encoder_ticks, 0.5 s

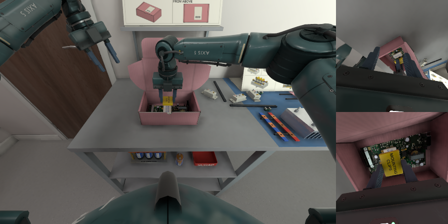R joints 109 9 -104 75 -76 81 -116, 526 1 888, 13 0 -99, -1 -100 0, 44. L joints 105 35 -76 59 -76 106 -102, 565 230 1027, 4 -29 -96, 73 -64 22, 58. Torso joints 247. Base. Head 0 42. Camera 113 0 1182, 74 0 -67, 0 -100 0
3283,2148,864,2898,1185,2971,726,44,3245,2443,1181,2718,1189,3250,893,58,247,0,0,2048,2047,2526

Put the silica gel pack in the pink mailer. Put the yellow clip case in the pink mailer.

3238,2149,839,2914,1147,2923,743,38,3233,2346,1194,2476,1252,3259,1128,58,247,0,0,2048,2048,2526
